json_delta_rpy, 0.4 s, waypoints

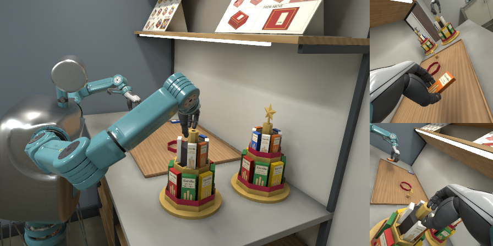R 548 -327 286, 10 30 -95, 54 79 31, 32, tips 15 24 125, 21 71 125, 5 70 125. L 434 351 128, 11 -19 -98, -65 73 -21, 23, tips 15 -27 124, 21 -65 125, 4 -65 125. Base. Camera 337 -1081 568, 24 92 -32, 97 -24 3

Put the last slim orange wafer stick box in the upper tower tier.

{"right": {"position": {"x": 1.5, "y": 69.8, "z": 13.7}, "rotation": {"roll": 6.4, "pitch": 9.8, "yaw": -23.7}, "thumb": {"thumb_x": 0.2, "thumb_y": 0.1, "thumb_z": 0.0}, "index": {"index_x": 0.0, "index_y": -0.4, "index_z": 0.0}, "middle": {"middle_x": 0.0, "middle_y": -0.4, "middle_z": 0.0}}, "left": {"position": {"x": 25.6, "y": -83.4, "z": 48.9}, "rotation": {"roll": -10.6, "pitch": 4.3, "yaw": 23.6}, "grip": 0.08, "thumb": {"thumb_x": 0.2, "thumb_y": -9.3, "thumb_z": -2.1}, "index": {"index_x": -0.2, "index_y": 6.0, "index_z": -1.4}, "middle": {"middle_x": 0.0, "middle_y": 4.2, "middle_z": -1.1}}, "base": {"forward": 0.0, "left": -0.1, "turn_left": 0.0}}
